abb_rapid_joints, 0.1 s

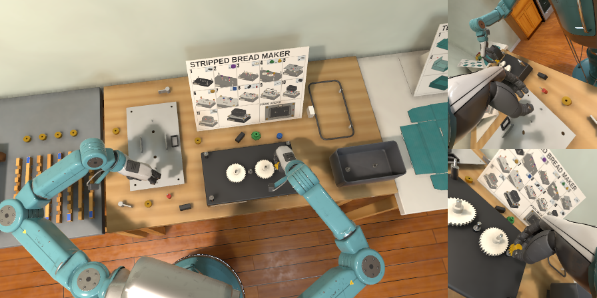R joints 89 47 -69 104 64 -72 34, 592 -184 107, 0 0 -100, 93 37 0, 9, tips 16 33 125, 25 58 126, 6 57 125. L joints 84 72 -58 119 113 -75 -36, 422 241 142, 0 0 -100, -14 99 0, 26, tips 15 -27 124, 24 -67 126, 7 -68 125. Torso joints 209. Base. Camera 247 -74 1195, 31 8 -95, 25 -97 0
T_ROB_R: MoveAbsJ [89.4,46.8,-69.3,103.8,63.6,-71.5,33.9], vmax, fine, tool0;
T_ROB_R: g_MoveTo 9.1;
T_ROB_R: Set_thumb [15.9,33.2,124.6];
T_ROB_R: Set_index [25.0,57.6,126.2];
T_ROB_R: Set_middle [6.2,56.8,124.9];
T_ROB_L: MoveAbsJ [84.0,71.6,-58.0,118.8,113.4,-75.0,-36.1], vmax, fine, tool0;
T_ROB_L: g_MoveTo 25.8;
T_ROB_L: Set_thumb [15.1,-26.7,124.5];
T_ROB_L: Set_index [23.6,-67.4,125.7];
T_ROB_L: Set_middle [6.7,-67.5,125.4];
Set_torso [208.7];
Set_base [0.0,0.0,0.0];

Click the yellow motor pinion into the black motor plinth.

T_ROB_R: MoveAbsJ [88.4,47.7,-68.4,102.3,67.4,-68.7,28.0], vmax, fine, tool0;
T_ROB_R: g_MoveTo 0.0;
T_ROB_R: Set_thumb [17.9,44.1,121.7];
T_ROB_R: Set_index [22.0,49.6,123.2];
T_ROB_R: Set_middle [6.3,53.8,123.9];
T_ROB_L: g_MoveTo 25.5;
T_ROB_L: Set_thumb [15.2,-26.5,124.5];
T_ROB_L: Set_index [23.5,-67.4,125.7];
T_ROB_L: Set_middle [6.7,-67.8,125.3];
Set_base [0.0,-0.2,0.0];
